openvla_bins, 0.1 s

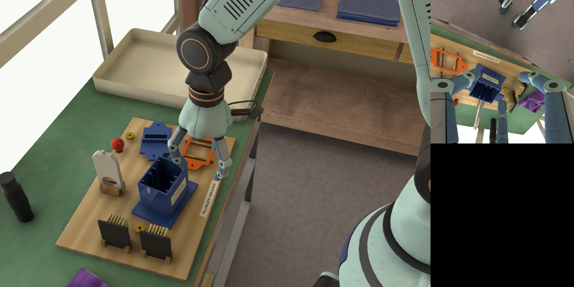R -19 33 827, -3 75 67, -41 60 -69, 73, tips 0 -51 146, 36 21 147, -36 21 147. Base. Camera 814, 1 -69 -72

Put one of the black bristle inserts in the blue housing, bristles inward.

114 141 124 126 123 125 111 128 133 128 126 127 128 130 127 128 128 128 128
